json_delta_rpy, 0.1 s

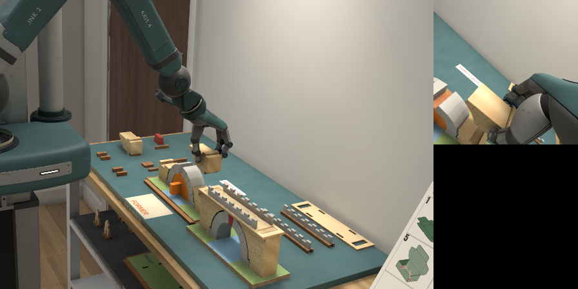R 44 532 180, -1 0 -100, 1 100 0, 35, tips 15 21 124, 21 70 125, 4 71 125. Base. Camera 1246 -199 732, -80 50 -35, 51 86 7

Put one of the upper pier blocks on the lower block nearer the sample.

{"arm": {"position": {"x": -1.2, "y": 0.4, "z": -10.0}, "grip": 0.21}}
